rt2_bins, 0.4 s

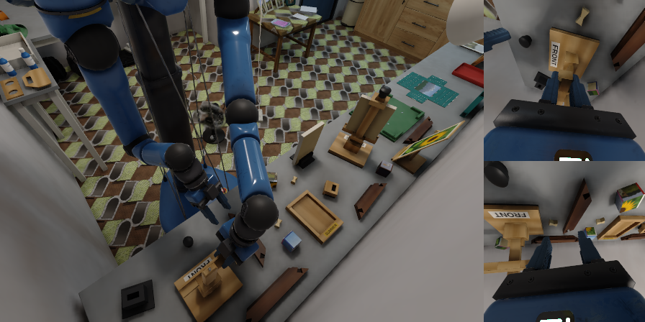R 474 -138 946, 56 15 -82, -28 96 -1, 52. L 593 -213 965, -11 -37 -92, 99 1 -13, 25. Base. Camera 761 -315 1639, -46 41 -79, 64 77 3

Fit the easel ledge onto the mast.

0 128 128 128 128 128 128 114 124 128 94 128 128 128 255 128 128 128
